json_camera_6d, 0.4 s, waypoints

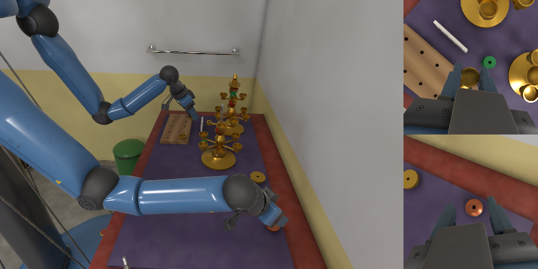R 201 219 619, 55 44 71, 55 46 -70, 58. L -39 -88 1002, 39 63 68, 49 48 -73, 34. Base. Camera 596, 2 -84 -54
{"right": {"position": [0.201, 0.219, 0.619], "rotation": [0.633, -0.774, -0.013, 0.547, 0.459, -0.701], "gripper": 0.058}, "left": {"position": [-0.039, -0.088, 1.002], "rotation": [0.781, -0.613, 0.122, 0.490, 0.481, -0.727], "gripper": 0.034}, "base": [0.000, 0.000, 0.000]}

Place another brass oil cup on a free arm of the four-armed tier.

{"right": {"position": [0.201, 0.219, 0.619], "rotation": [0.633, -0.774, -0.013, 0.547, 0.459, -0.700], "gripper": 0.058}, "left": {"position": [0.048, -0.119, 0.896], "rotation": [0.888, -0.429, -0.166, 0.101, 0.535, -0.839], "gripper": 0.025}, "base": [0.000, 0.000, 0.000]}
